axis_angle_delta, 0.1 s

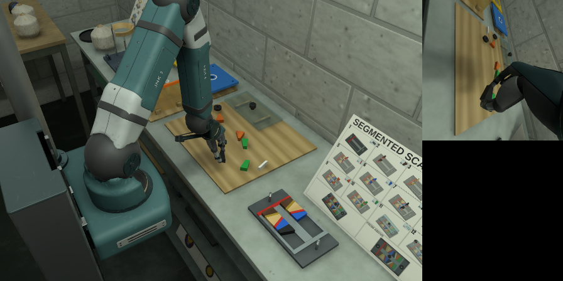R 435 173 95, 15 -22 -96, 71 71 -5, 24, tips 15 19 124, 16 72 125, 6 45 62. Base. Camera -55 -600 939, 38 65 -65, 86 -52 -2

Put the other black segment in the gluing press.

position: 1.6 -7.0 0.0; rotation: -0.08 0.14 -0.99 9.6; gripper: 0.9; thumb: 0.0 0.9 -0.1; index: 0.0 -0.7 -0.1; middle: 0.0 0.0 0.0
base: 0.0 0.0 0.0
